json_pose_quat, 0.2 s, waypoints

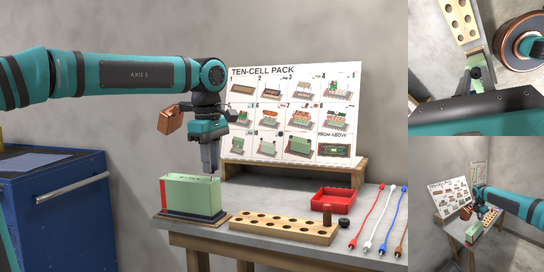R 518 126 144, 0 0 -100, -86 -52 0, 24. Base. Camera 140 -806 412, 36 91 -19, 92 -38 -7
{"arm": {"position": [0.518, 0.126, 0.144], "rotation": [0.001, 0.871, -0.492, 0.002], "gripper": 0.024}, "base": [0.000, 0.000, 0.000]}

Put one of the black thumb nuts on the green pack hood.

{"arm": {"position": [0.516, 0.126, 0.140], "rotation": [0.001, 0.873, -0.487, 0.001], "gripper": 0.014}, "base": [0.001, 0.000, 0.000]}
